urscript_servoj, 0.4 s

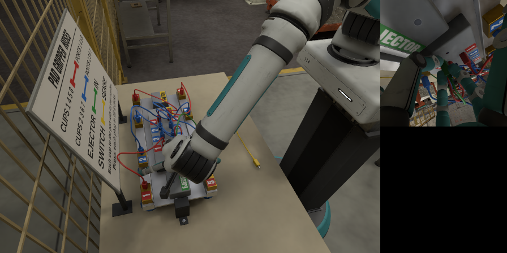R joints -26 58 78 -39 68 139, 634 117 121, 2 -64 -77, -2 -77 64, 14, tips 0 -15 146, 112 -36 130, 11 10 147, -11 10 147, -113 -37 129. Torso joints 806. Base. Camera 695 518 668, -16 -67 -73, -97 22 1
servoj([-0.4526, 1.0105, 1.3567, -0.6785, 1.1920, 2.4306])
rq_move(233)
set_thumb([0.000, -0.015, 0.146])
set_index([0.112, -0.036, 0.130])
set_middle([0.011, 0.010, 0.147])
set_ring([-0.011, 0.010, 0.147])
set_little([-0.113, -0.037, 0.129])
set_torso([0.806])
set_base([0.000, 0.000, 0.0000])

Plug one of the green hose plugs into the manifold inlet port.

servoj([-0.4661, 0.9474, 1.4886, -0.6881, 1.1457, 2.4843])
rq_move(217)
set_thumb([0.000, -0.015, 0.147])
set_index([0.113, -0.037, 0.129])
set_middle([-0.027, 0.004, 0.126])
set_ring([0.026, 0.005, 0.125])
set_little([-0.113, -0.036, 0.129])
